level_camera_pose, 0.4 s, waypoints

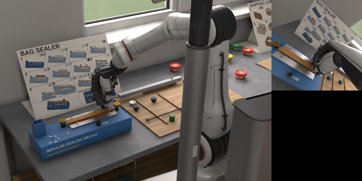R -123 783 1387, 0 100 -1, -58 1 81, 13, tips 21 49 176, 34 84 178, 9 83 178, -15 60 80, -31 59 72. Base. Camera 887, 0 47 88, 100 -1 0
R469696597500600499442501581013t500500500i500500500m500500500r500500500l500500500 B500500500

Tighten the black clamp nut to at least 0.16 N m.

R469696597501600499472501596000t502513496i498492497m499493497l501500500
